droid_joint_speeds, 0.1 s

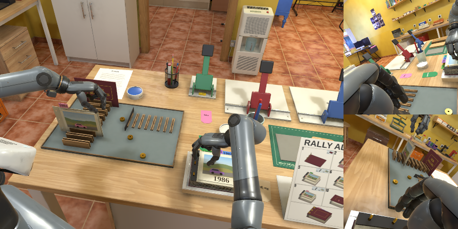R joints 57 41 -31 73 103 -90 -51, 617 -132 118, -16 14 -98, 3 99 13, 36, tips 17 21 123, 26 73 125, 6 73 125, -13 40 66. L joints 69 111 -65 121 133 -33 -10, 540 280 237, 10 -39 -92, -86 43 -28, 13, tips 17 -32 124, 25 -62 125, 6 -61 125, -13 -40 67. Torso joints 555. Base. Camera 12 -329 870, 66 37 -65, 50 -86 3

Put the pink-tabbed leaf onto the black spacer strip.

[-0.17, 0.17, 0.11, 0.19, 0.01, 0.21, 0.62, 0.62, 0.000, 0.000, 0.000, 0.000, 0.000, 0.000, 0.000, 0.000, 0.000, 0.000, 0.000, 0.000, -0.22, 0.61, 0.03, 0.29, -0.30, 0.18, 0.63, 0.86, 0.000, 0.000, 0.000, 0.000, 0.000, 0.000, 0.000, 0.000, 0.000, 0.000, 0.000, 0.000, 0.000, 0.000, 0.000, 0.00]
